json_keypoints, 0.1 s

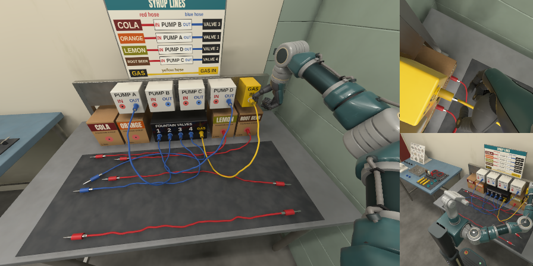R 671 -320 240, 25 59 -77, -4 -79 -61, 17, tips 17 24 106, 17 69 107, 6 44 74, -10 39 65, -22 39 59. Base. Head -6 41. Camera 137 -12 566, 75 -8 -66, -10 -99 0
{"arm": {"points": [640.2, -389.9, 332.7, 671.2, -305.0, 251.6, 669.9, -334.2, 228.9], "thumb": [16.7, 24.5, 106.3], "index": [17.0, 69.3, 107.4], "middle": [6.4, 43.7, 73.6], "ring": [-9.9, 39.2, 64.6], "little": [-21.6, 38.9, 59.3]}, "base": [0.0, 0.0, 0.000], "head": [-0.104, 0.716]}

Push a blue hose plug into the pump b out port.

{"arm": {"points": [595.6, -387.6, 339.8, 626.2, -302.4, 258.8, 624.9, -331.6, 236.1], "thumb": [16.5, 24.3, 106.1], "index": [17.0, 69.2, 107.5], "middle": [6.4, 43.6, 74.3], "ring": [-9.9, 40.2, 65.2], "little": [-20.9, 39.5, 59.6]}, "head": [-0.104, 0.717]}
